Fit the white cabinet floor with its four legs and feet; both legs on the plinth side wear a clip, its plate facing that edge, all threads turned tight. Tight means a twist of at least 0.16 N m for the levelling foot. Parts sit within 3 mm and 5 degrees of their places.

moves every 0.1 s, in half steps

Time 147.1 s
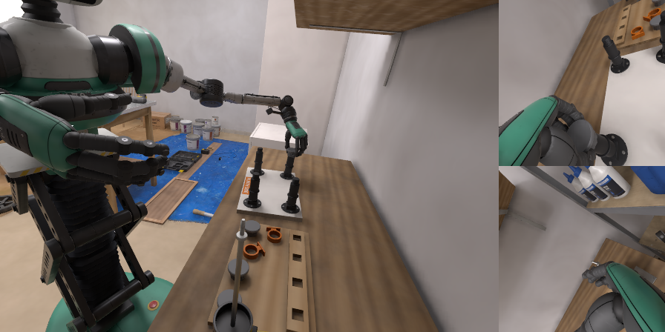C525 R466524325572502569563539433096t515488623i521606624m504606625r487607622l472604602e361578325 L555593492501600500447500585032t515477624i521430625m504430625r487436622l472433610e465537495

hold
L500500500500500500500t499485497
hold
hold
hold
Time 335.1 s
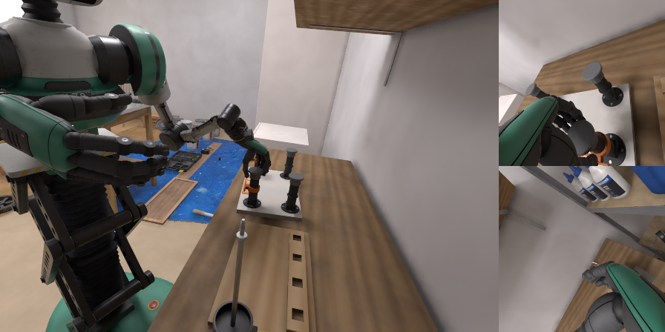C525 R467524325572502569563539433096t515488623i521606624m504606625r487607622l472604602e361578325 L513591431500600500411500455048t515485624i521422625m504422625r488421622l472419609e434577473

L500500500
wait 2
Lt500496500i500504500m500504500r500505500l500504500
L500500500500502500500t500495500i500505500m500505500
Lm500505500r500505500l500504500
L500500502500502500500t499496500i500505500m500505500r500505500l500504500
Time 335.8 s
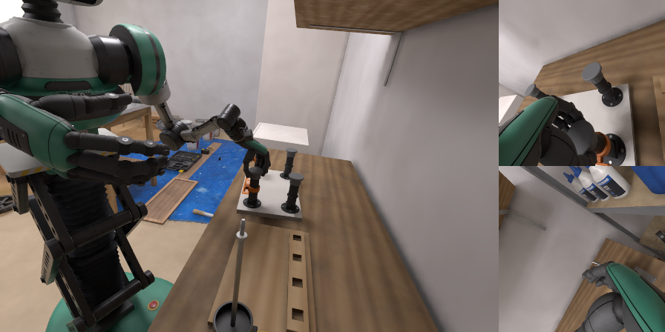C525 R467524325572502569563539433096t515488623i521606624m504606625r487607622l472604602e361578325 L513591431500600500410500456039t516481624i521426625m504427625r488426622l472423609e433577473

L500498500500504500500i500505500m500505500r500505500l500504500
Lt500502500i500499500m500505500r500505500l500505500
L498500500500502500500t500498500i500501500m500500499r500504500l500506500
L498502500500504500500t501490499i500504499m500500499
L500502500500508500500t501486498i500507499m500501499
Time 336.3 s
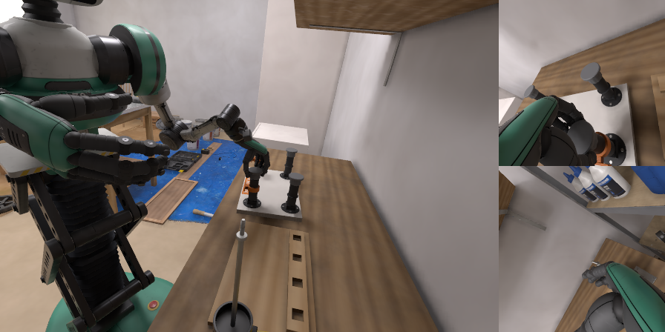C525 R467524325572502569563539433096t515488623i521606624m504606625r487607622l472604602e361578325 L513591431500600500409500458036t515480624i521428625m504429625r488433622l472431609e433577474

L500502500500512500500t500491499i500505499
L500502500500528500500t500491499i500507499m500504500
L500502500500546500500
L500504502500570500500t500489498i500509499m500505499r500501500l500501500
L500504502500590502500t500487497i500509498
